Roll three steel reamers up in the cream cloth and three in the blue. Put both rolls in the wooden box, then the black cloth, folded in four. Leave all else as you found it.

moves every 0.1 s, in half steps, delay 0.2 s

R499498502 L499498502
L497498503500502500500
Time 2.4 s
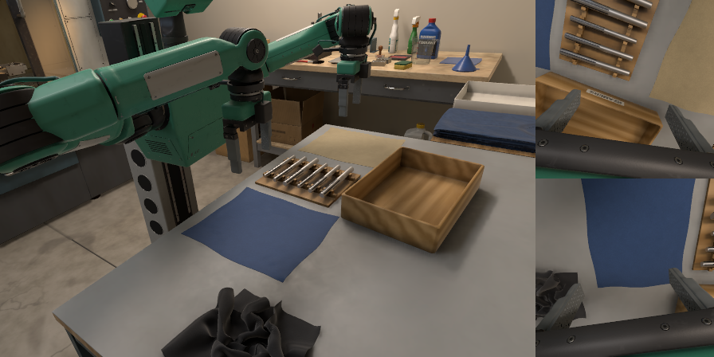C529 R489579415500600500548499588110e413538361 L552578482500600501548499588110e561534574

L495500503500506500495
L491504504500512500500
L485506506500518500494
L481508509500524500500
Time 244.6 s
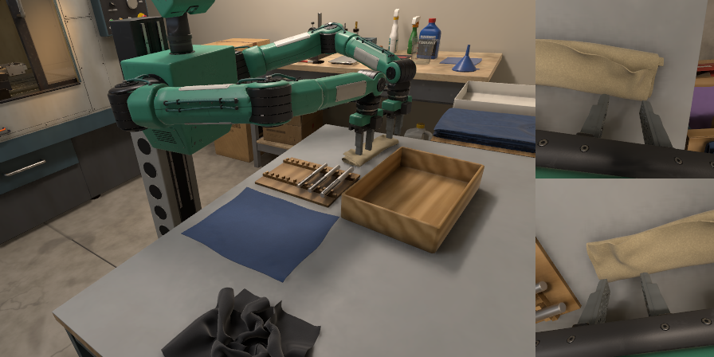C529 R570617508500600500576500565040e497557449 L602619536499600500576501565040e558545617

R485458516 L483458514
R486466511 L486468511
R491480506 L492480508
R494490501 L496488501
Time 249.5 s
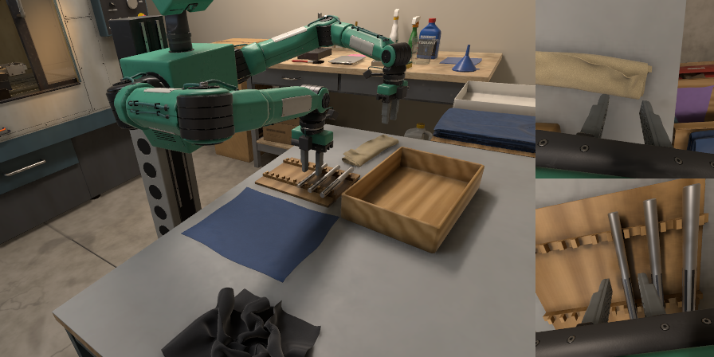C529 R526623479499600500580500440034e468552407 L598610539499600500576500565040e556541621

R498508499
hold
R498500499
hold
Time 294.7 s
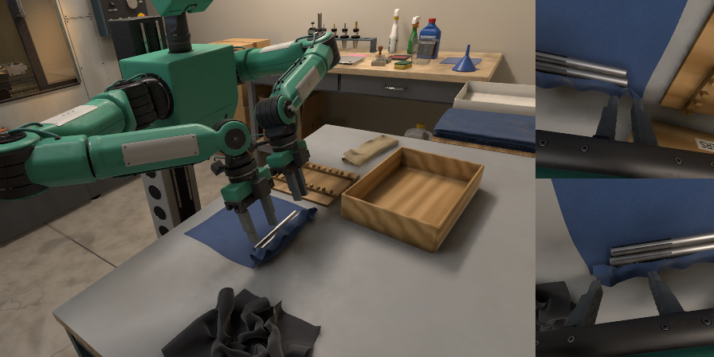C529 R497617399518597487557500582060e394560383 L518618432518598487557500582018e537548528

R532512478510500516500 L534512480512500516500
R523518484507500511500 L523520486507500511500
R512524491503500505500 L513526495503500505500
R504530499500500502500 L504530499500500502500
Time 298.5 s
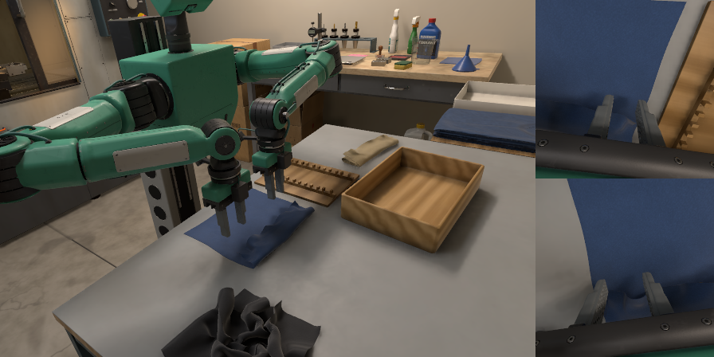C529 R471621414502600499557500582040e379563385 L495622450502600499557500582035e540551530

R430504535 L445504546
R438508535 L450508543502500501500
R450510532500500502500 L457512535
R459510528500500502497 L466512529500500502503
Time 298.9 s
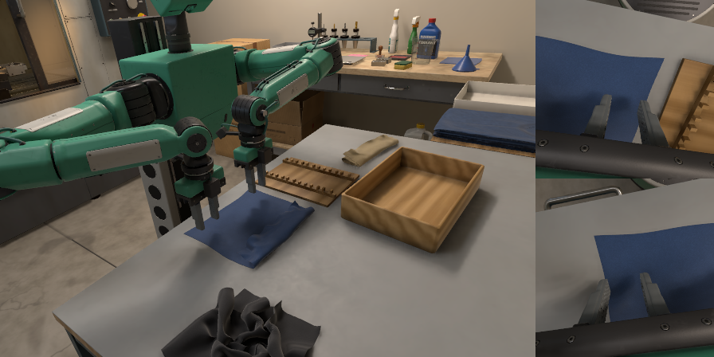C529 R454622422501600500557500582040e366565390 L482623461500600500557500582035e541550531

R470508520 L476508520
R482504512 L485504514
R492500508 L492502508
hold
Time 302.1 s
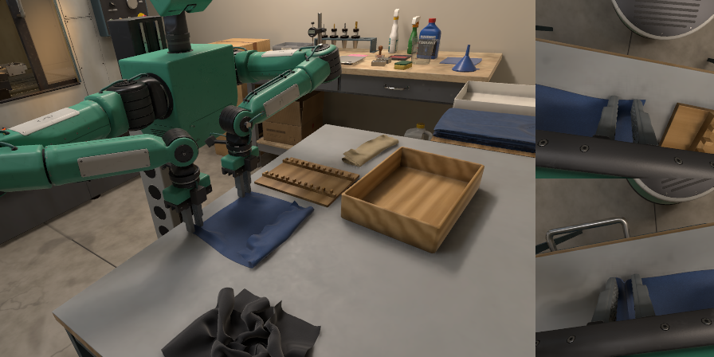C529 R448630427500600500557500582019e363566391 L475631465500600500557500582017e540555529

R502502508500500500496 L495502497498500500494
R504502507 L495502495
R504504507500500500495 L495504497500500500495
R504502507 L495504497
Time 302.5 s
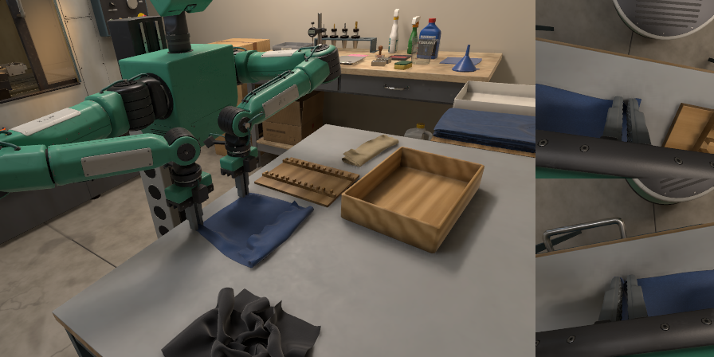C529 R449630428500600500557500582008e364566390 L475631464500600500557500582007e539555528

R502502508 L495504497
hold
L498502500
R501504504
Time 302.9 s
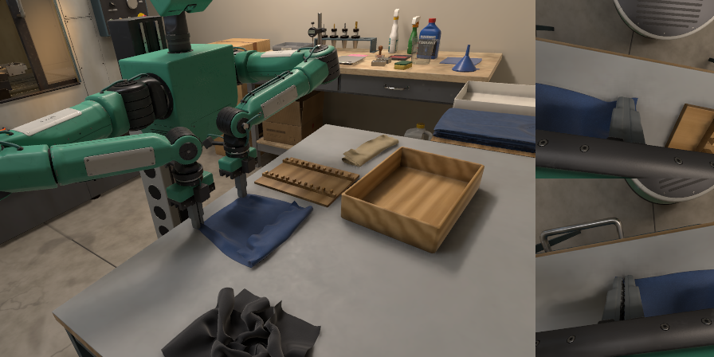C529 R450630429501600500557500582003e365566390 L474631463500600500557500582000e538555527

hold
hold
hold
L499496502
L498492500500500502507
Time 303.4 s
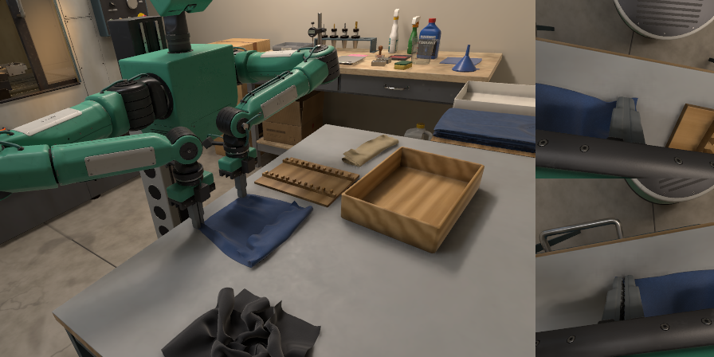C529 R450630429500600500557500582003e366566390 L474631463500600500557500582000e538555527

L498484500
L498480499500500500515
L497482497
L495490497500500500515
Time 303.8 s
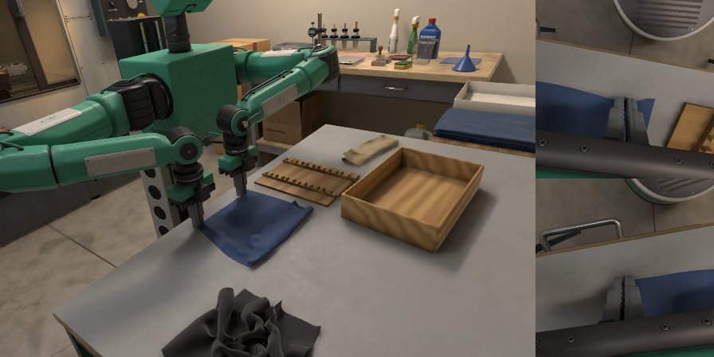C529 R450630429500600500557500582003e366566390 L474628463500600500557500582019e538554527

L495496497
L497500497500500500503
L497506497
L498512499
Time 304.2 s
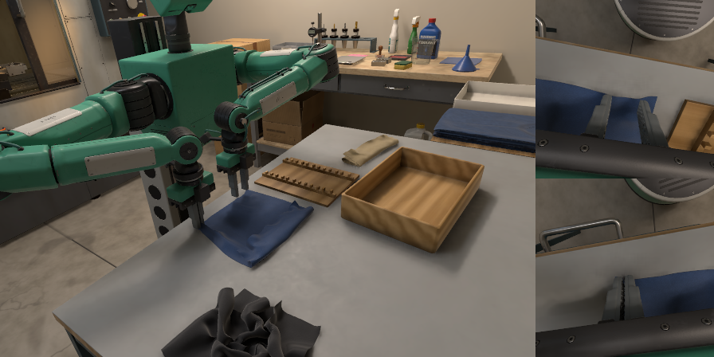C529 R450630429500600500557500582003e366566390 L473627461500600501557500582037e537554526

L498512500
L500508500
hold
hold
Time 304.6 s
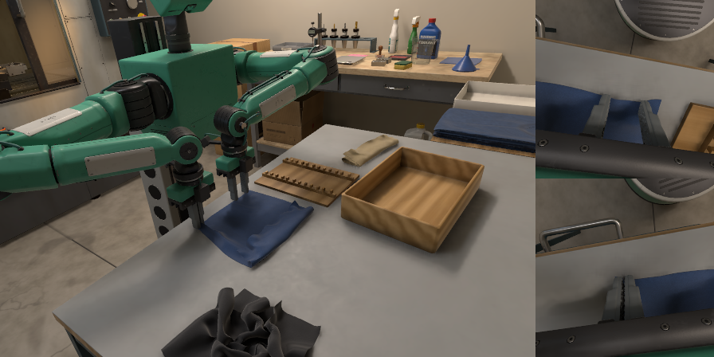C529 R450630429500600500557500582003e366566390 L473630461500600501557500582037e537555526

hold
L499500502
L499504502
L499506502
L500506502
L500506502
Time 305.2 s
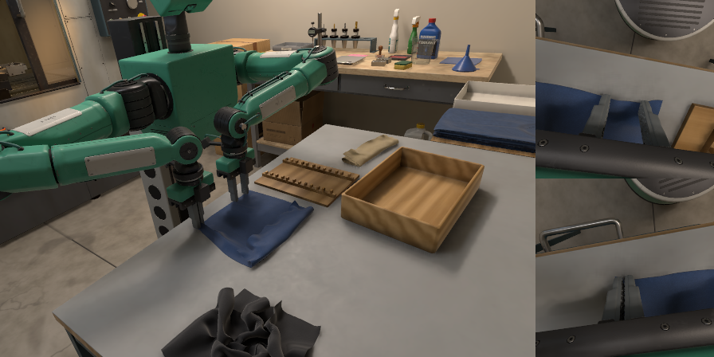C529 R450630429500600500557500582003e366566390 L473631461500600501557500582037e537556525

L500506502
L501508504500500500492
L501506506
L504506507500500500491
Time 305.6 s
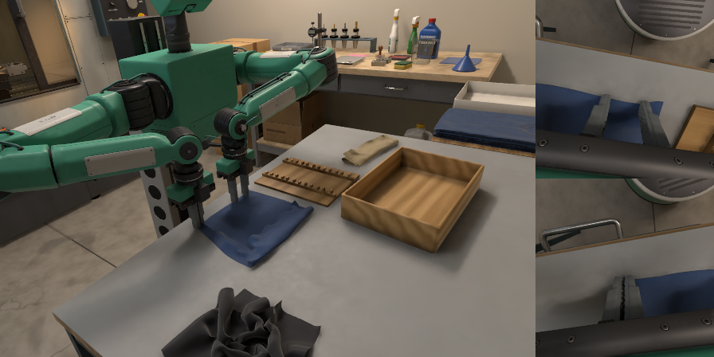C529 R450630429501600500557500582003e366566390 L473631461500600501557500582032e537556525

L504506507500500500496
L504506509500500500496
L504506509
L504504509500500500493
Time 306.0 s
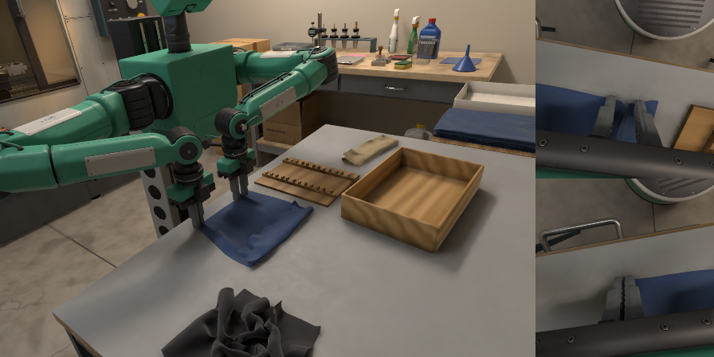C529 R450630429501600500557500582003e366566390 L473631462500600500557500582019e538556526

L506506509
L506506509500500500496
L506506509
L505506511502500500495
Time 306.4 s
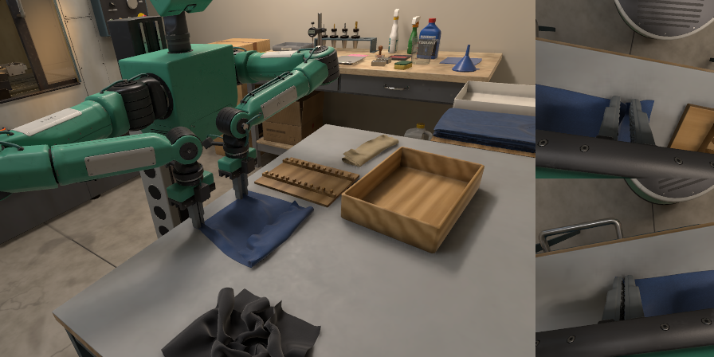C529 R450630429501600500557499582003e366566390 L474631463500600500558501582010e539556527

L507506511502500500495
L507506511
L507506511
hold
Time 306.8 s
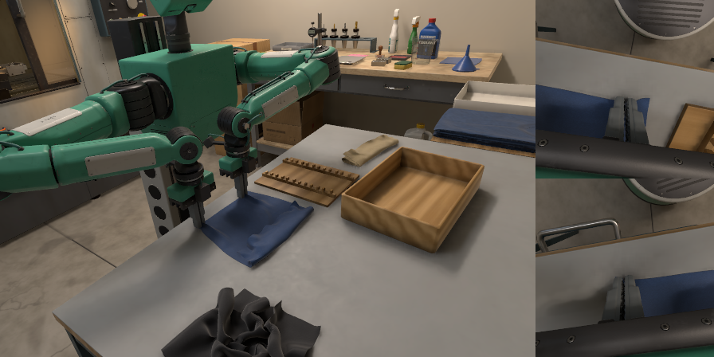C529 R450630429501600501557499582003e366566389 L474631463499600499558501582004e539556528

L506506509503498497490
hold
hold
hold
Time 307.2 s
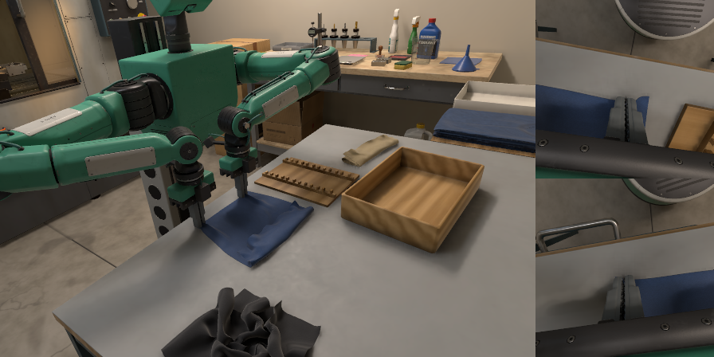C529 R451630430501600501557498582003e366566389 L474631463499600499558501582002e539556528

hold
R495500497 L506504509
R497496497 L505500505
R501488494 L504492501
R503476493 L504480499502500500500
R506464492 L505466497
R510454491 L509456494
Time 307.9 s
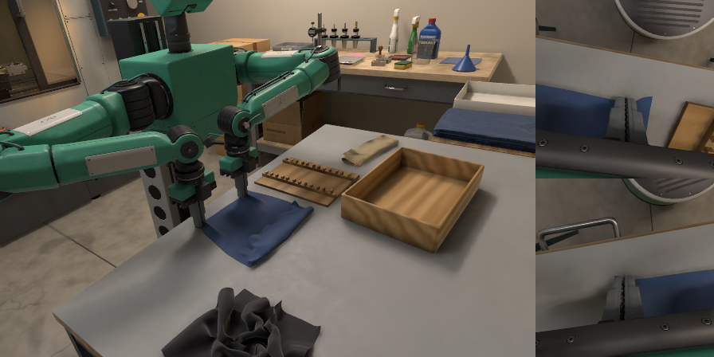C529 R451627429501600501557499582003e366566389 L474629462499600500558501582002e539555528

R514446490 L515448492
R516438488 L519440491
R519438485 L522440489
R524438482 L524440488
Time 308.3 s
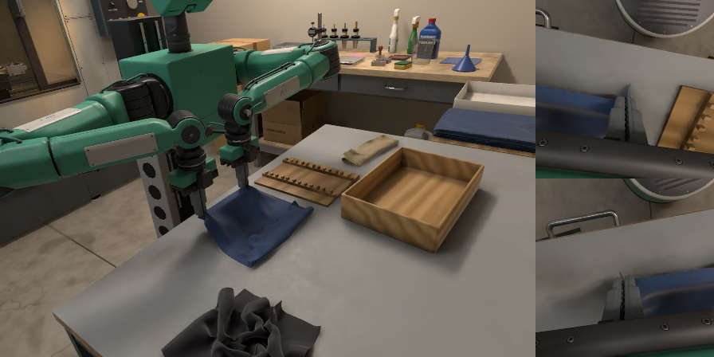C529 R455615427501600501557499582003e369564388 L477617459499600500558501582002e539550529

R530440479 L529442485e500470508
R533442476 L535444481
R537446473 L540448478
R539450472 L542452476
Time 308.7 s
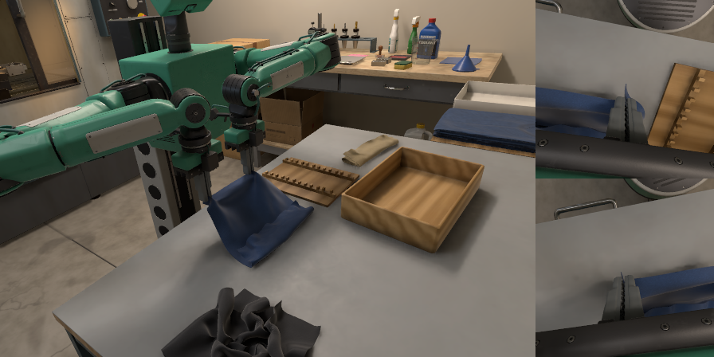C529 R460604422501600501557499582003e375561386 L483606456499600500558501582002e539544530

R544454469 L545454475
R544460467e541482492 L545462475
R546464467e542476494 L547466472
R546466467e542482494 L547468472
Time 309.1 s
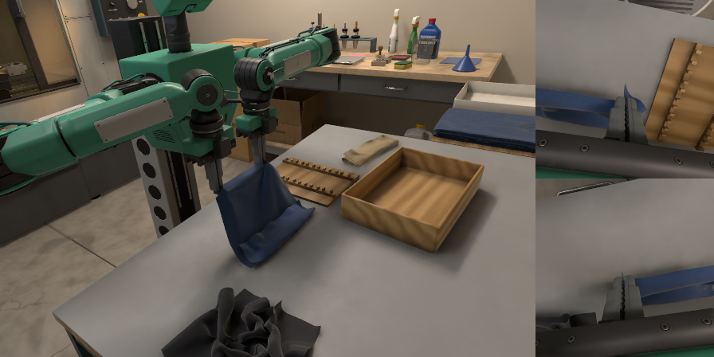C529 R471594415501600501557499582003e383558385 L493597449499600500558501582002e538542531

R544470467 L545472475
R540476470 L542476478
R535478473 L539480481
R531480476 L535480483
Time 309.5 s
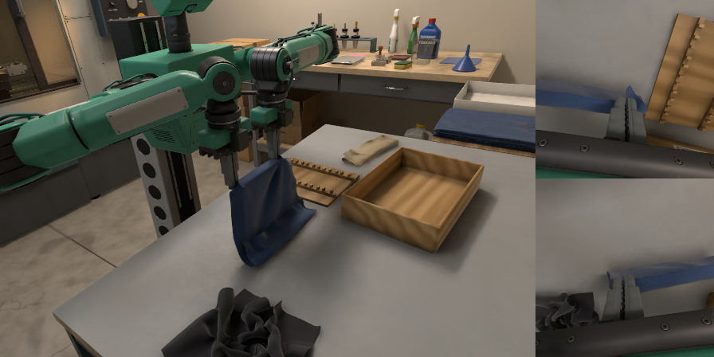C529 R479589409501600501557499582003e391555384 L501592443499600500558501582002e537541529

R526482479 L530482487
R521484483 L524484490e490492492
R515484486 L521486493
R510486491 L516488496
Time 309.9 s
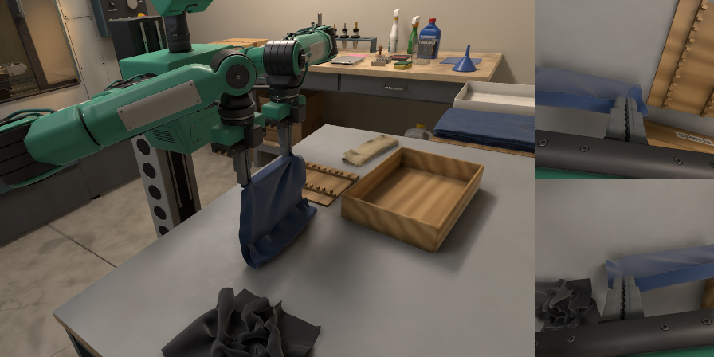C529 R486586405501600501557499582003e397554383 L507589439499600500558501582002e535540528

R507490494 L512490499
R503494495 L509492502
R499494496499502502500
R498496499
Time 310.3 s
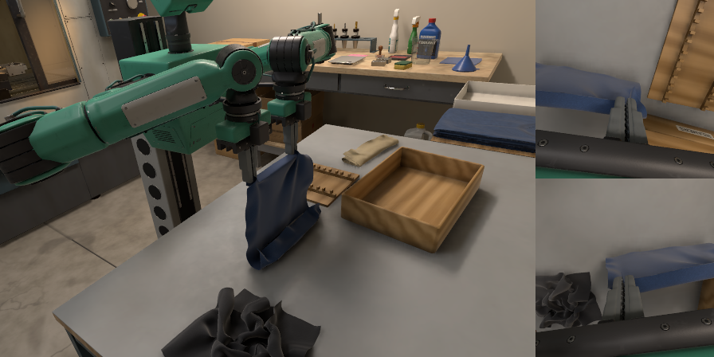C529 R488584404501600501557499582003e399553383 L509587437499600500558501582002e534539527

hold
hold
hold
hold
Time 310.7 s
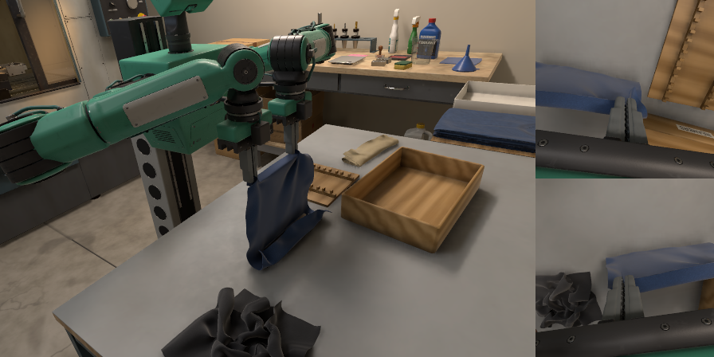C529 R488584404500600501557499582003e399553383 L509587437499600500558501582002e534539527

hold
hold
hold
hold
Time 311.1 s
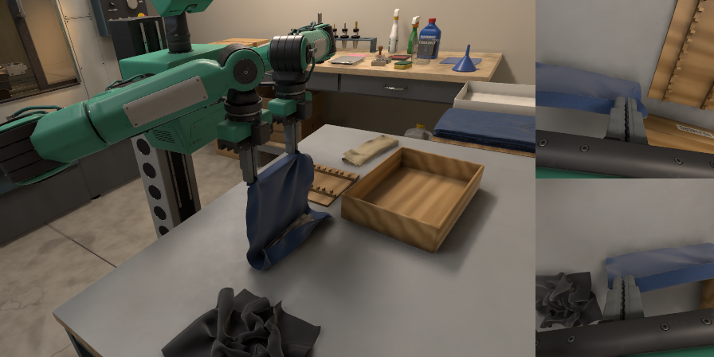C529 R488584404500600501557499582003e399553383 L509587437499600500558501582002e534539527

hold
hold
hold
hold
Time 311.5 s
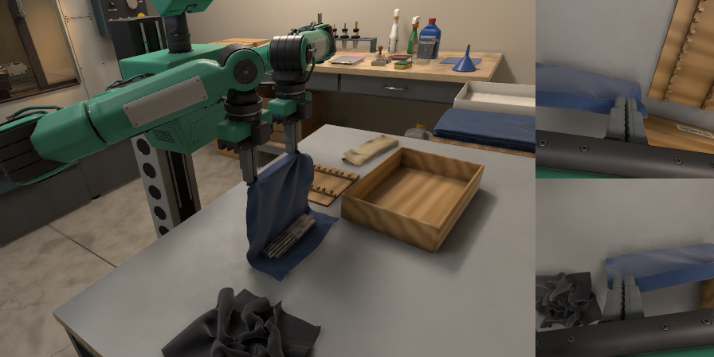C529 R488584404500600501557499582003e399553383 L509587437499600500558501582002e534539527

hold
hold
hold
hold
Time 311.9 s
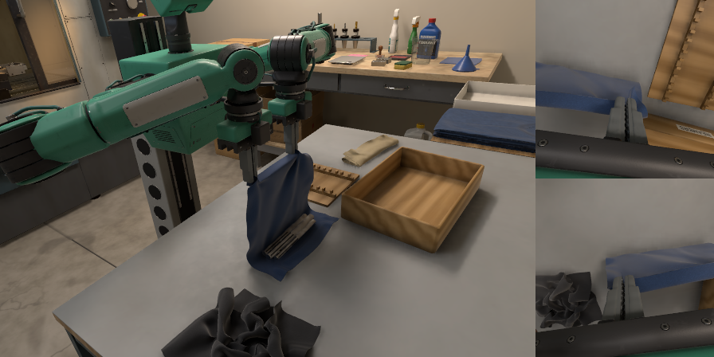C529 R488584404500600501557499582003e399553383 L509587437499600500558501582002e534539527

hold
hold
hold
hold
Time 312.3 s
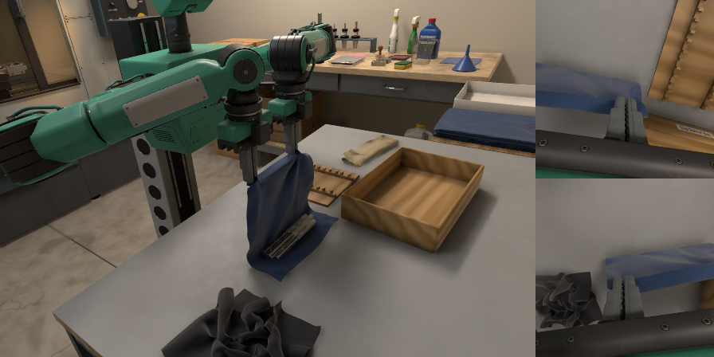C529 R488584404500600501557499582003e399553383 L509587437499600500558501582002e534539527

hold
hold
L501498506
R493498504 L498500509
R485498508 L491500514
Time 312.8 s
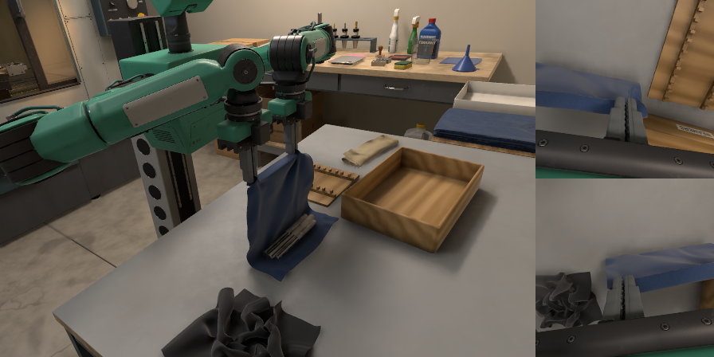C529 R488584404500600501557499582003e399553383 L509587437499600500558501582002e534539527

R473502517 L478502522
R463504525498500500500 L468506528
R453510534 L459512534
R447518537 L453516538e508502508
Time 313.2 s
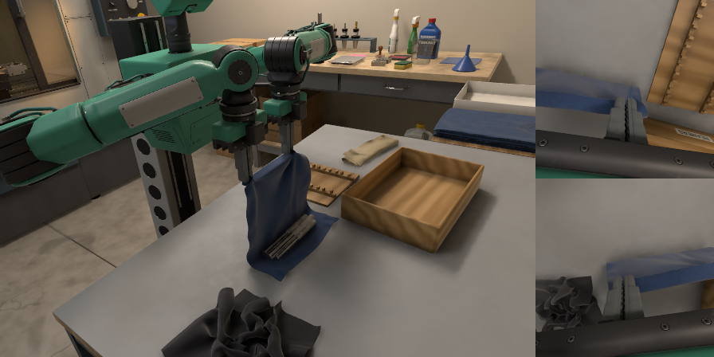C529 R483585407500600501557499582003e395554383 L504589440499600500558501582002e536539528

R442526541 L448524541e508502508
R442532542 L444532542e508506506
R442538542 L447540544
R444544540 L450546541
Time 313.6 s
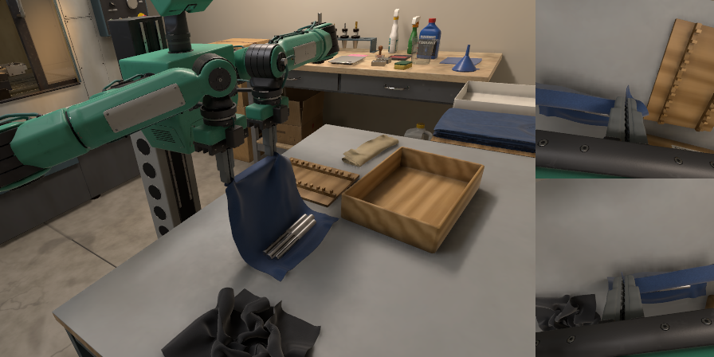C529 R472591415500600500557500582003e386557384 L493594448500600500558500582002e537539530

R449552537 L453552538
R453558534 L457556535
R458560531 L462560530
R462564530 L465564527e501524494
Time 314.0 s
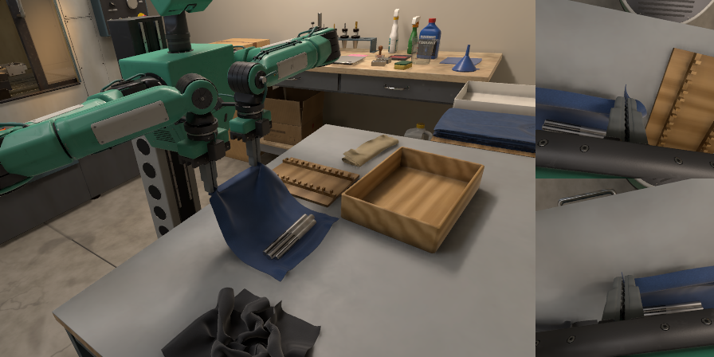C529 R460604423500600500557500582003e376561386 L482606456500600500558500582002e539544530

R469564524 L471564523
R474562521 L478562520
R481558515 L481558517
R484554512 L487554513
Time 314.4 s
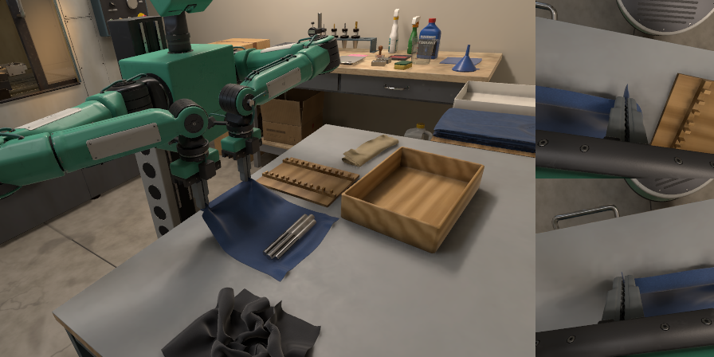C529 R454618427500600500557500582002e370564388 L477620460500600500558500582002e538550528

R488544509 L490542511
R492534508 L492534508
R495520505 L495522505
R497510503 L499512504
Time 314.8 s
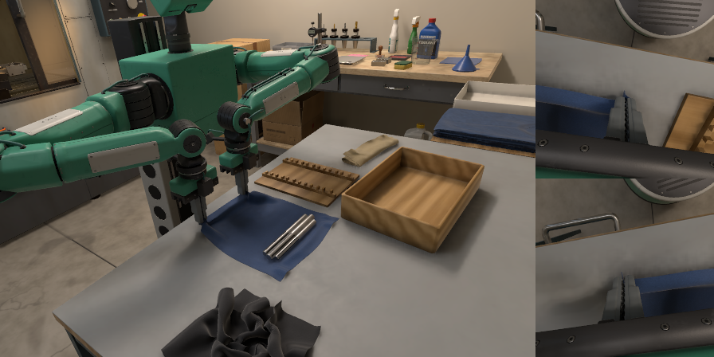C529 R452627428500600500558500582002e368566389 L475629461499600500558500582002e538555527

R499504502
R499500502500500500500
hold
hold
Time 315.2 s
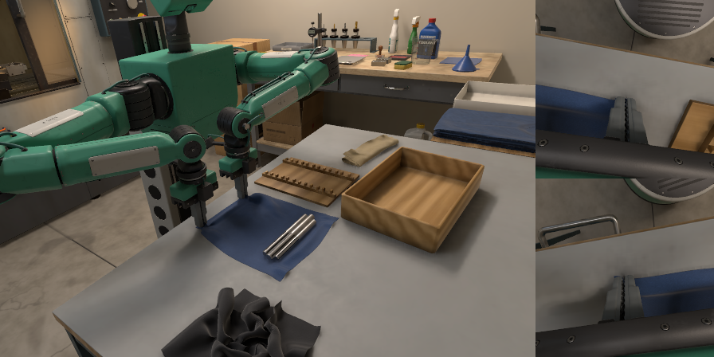C529 R452629429500600500558500582003e368566389 L474630461499600500558500582002e538556527

R499498502500500500510 L500500502500500500510
R498498500500500500504 L500500502500500500504
R498498500500500500503 L501498504
R498496500 L501496506500500500506
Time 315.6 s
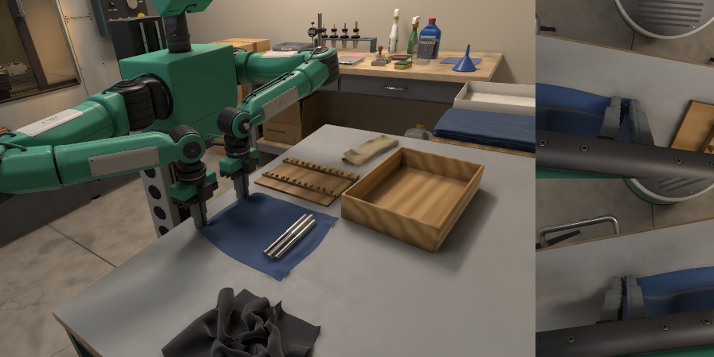C529 R452629429500600501557499582004e368566389 L475630461499600500558500582003e538556527

R498492499498500500511 L501492506500500500513
R497484497 L501484506
R497474497500500500504 L503476505500500500504
R501466496 L505468503
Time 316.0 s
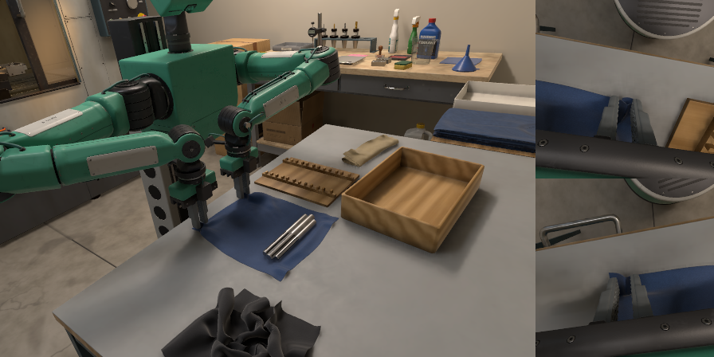C529 R451627428500600500557500582016e367566389 L475629462499600500558500582016e539555528

R511466487500500500504 L515466492500500500503
R527474475 L530470480e501480506
R544482461e532490488 L548480470500500500503e504490507
R558490451 L564490458e502504501
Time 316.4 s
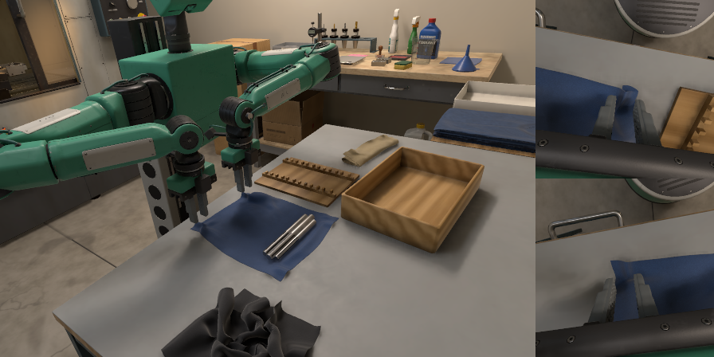C529 R454621424500600500558500582024e368565389 L479623460499600501558500582023e539552529

R567494445498500500505 L572496450
R569498443 L572498448
R569498443 L572496448498500499505
R569496443 L574496449
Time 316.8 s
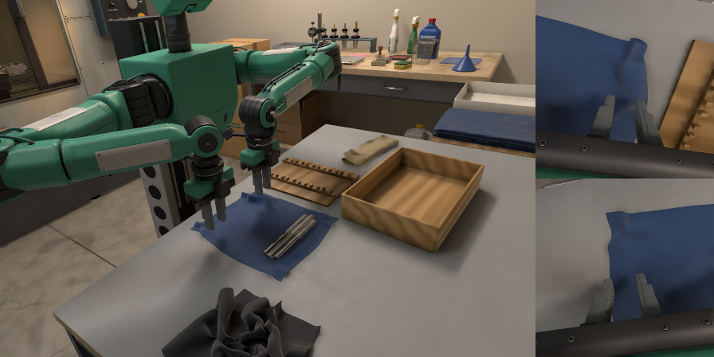C529 R468620413499600500557500582029e379563385 L494621449499600501558500582026e540553529

R571496442500500498505 L574496449500500498503e486506483
R571498442 L576496447e480508476
R569498443 L574496448e477512473
R567498443 L572500450e475518473
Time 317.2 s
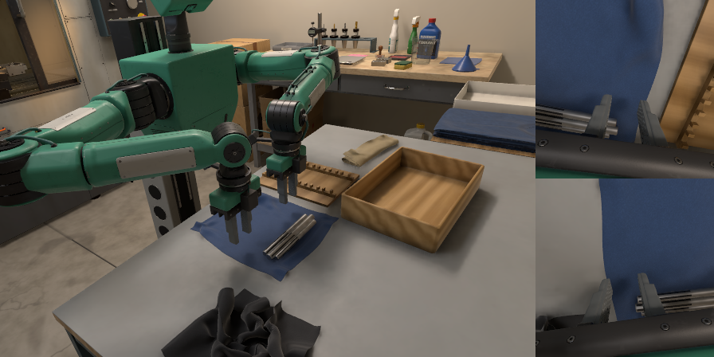C529 R485619398500600501557499582034e391563383 L512621436499600501558500582034e537555526

R564502448498500499504 L565504454498500499503e469516464
R557510456e555496499 L558510459
R545516465e549498501 L546514469
R533516476e539504501 L532516478
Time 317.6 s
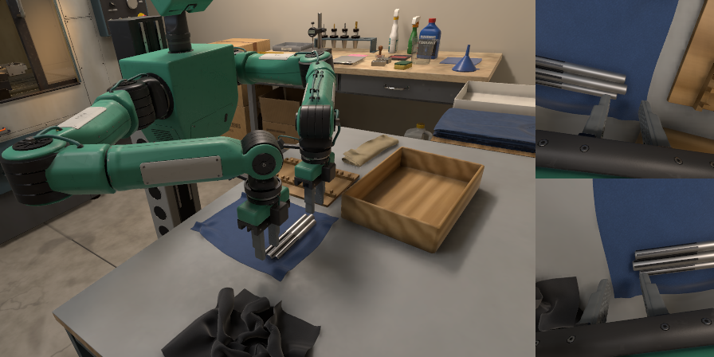C529 R497621388500600501557499582038e404562382 L525622427499600501558500582037e532558520

R522514487e525510500 L520516487
R511510493 L511512493
R506506499 L506506499
hold
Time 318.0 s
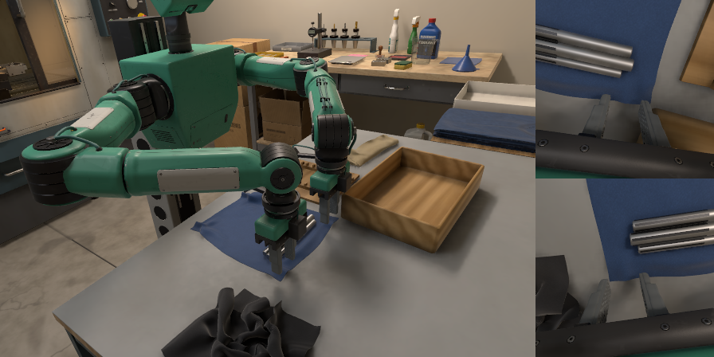C529 R503624384500600501558499582038e409563383 L530626423500600500558500582037e528561517

hold
hold
R499502502 L499502502
R499506502 L499506502
R499510502 L499512504
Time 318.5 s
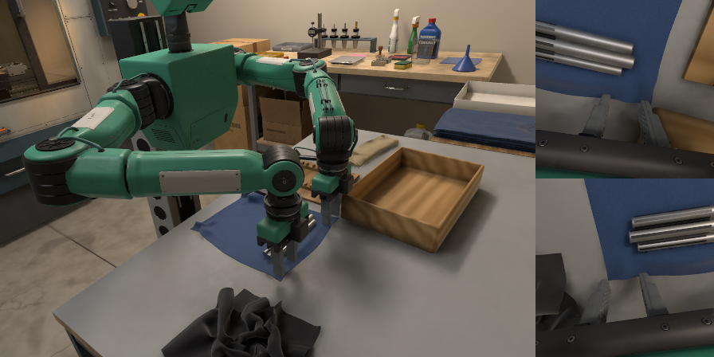C529 R503625384500600500558500582038e409564383 L530626423500600500558500582037e528562516

R500514502 L501514504
R500512502 L501512504
R500508502 L500508502
hold
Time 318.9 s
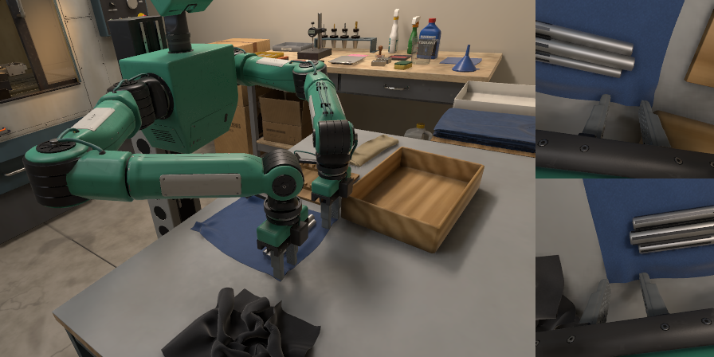C529 R503628384500600500557500582038e409565383 L531630423500600500558500582037e528564516

hold
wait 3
R499500502 L499500504
R499504504 L499504504
R499506504 L499506502
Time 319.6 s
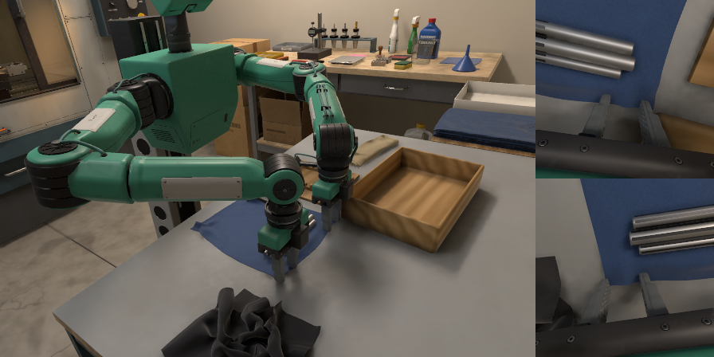C529 R503629384500600500558500582038e409565383 L531631423500600500558500582037e528564516

R500506502 L499506502
hold
R499508502500500502490 L499506502500500502491
R501508504500500502490 L496506501
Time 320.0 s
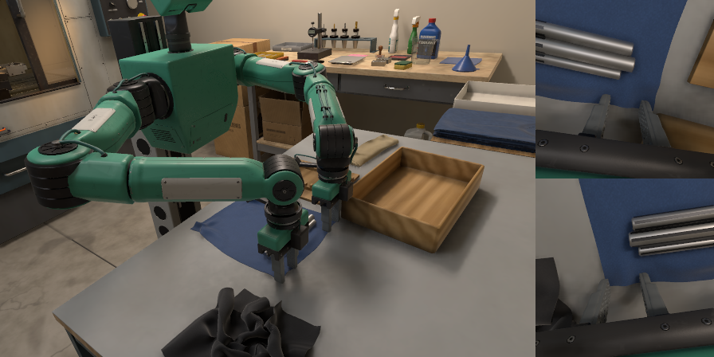C529 R503629384501600500558499582038e410565383 L531631423500600500558500582037e528565516

R501506504498500500496 L496506499500500500496
R501506506 L495506497
R502506508500500500490 L495506497500498500493
R502506508500500502494 L495506497
